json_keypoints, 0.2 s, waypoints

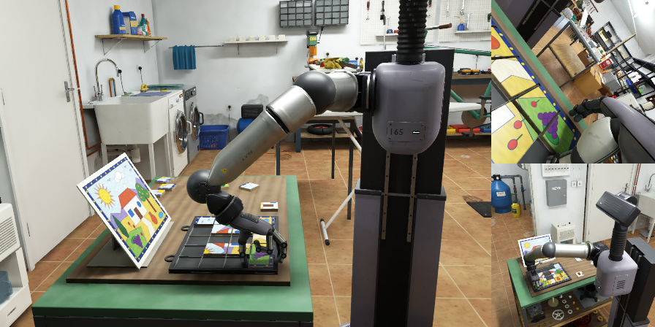R 442 -280 833, 1 11 -99, -28 95 10, 63, tips 13 1 105, 20 77 105, 6 77 105, -8 34 54. Base. Camera 1198 -40 1266, -91 -32 -27, -33 94 -4
{"arm": {"points": [441.3, -293.1, 952.1, 453.7, -320.0, 828.7, 430.3, -240.8, 836.9], "thumb": [12.8, 1.2, 104.6], "index": [19.7, 76.9, 105.5], "middle": [5.8, 76.7, 105.4], "ring": [-8.2, 34.4, 53.8]}, "base": [0.0, 0.0, 0.000]}

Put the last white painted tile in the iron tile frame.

{"arm": {"points": [440.7, -293.4, 956.7, 453.1, -320.4, 833.2, 429.7, -241.0, 841.5], "thumb": [12.9, 0.7, 104.6], "index": [19.6, 77.1, 105.4], "middle": [5.8, 76.9, 105.4], "ring": [-8.2, 33.6, 55.4]}, "base": [-0.1, -0.1, 0.000]}
